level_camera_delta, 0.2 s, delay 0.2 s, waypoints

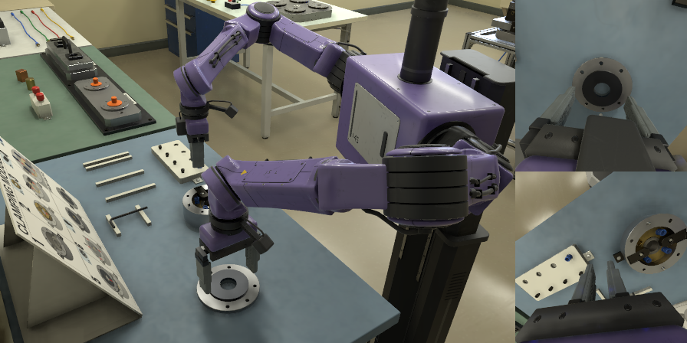R -139 592 995, 0 100 0, 25 0 -97, 24. L -41 635 640, 0 100 0, 83 1 55, 92. Base. Camera 680, 1 53 85, 100 -2 0

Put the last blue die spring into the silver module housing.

R495529574500500499500 L500499500499500499500 B500500500
